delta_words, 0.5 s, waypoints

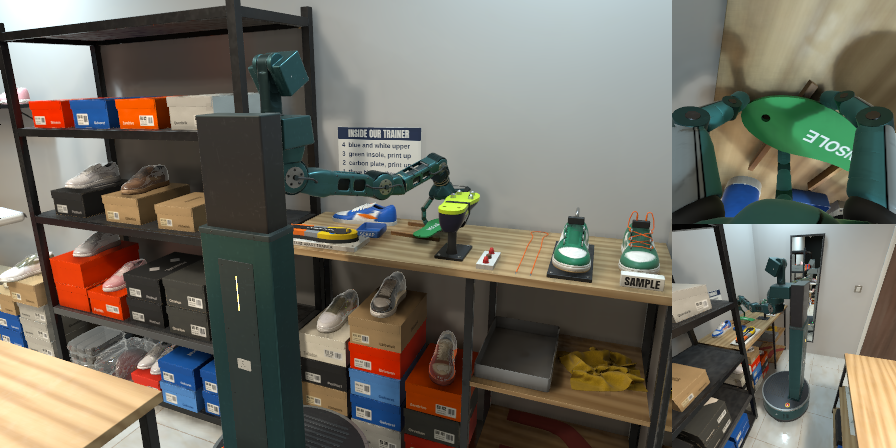R 382 530 1868, 0 100 0, -54 0 -84, 94, tips 0 -54 153, 48 28 152, -49 28 152. Base. Camera 559, -1 27 96, 100 3 0

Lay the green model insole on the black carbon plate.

R up 122 close 15t500504500i492495500m510496499
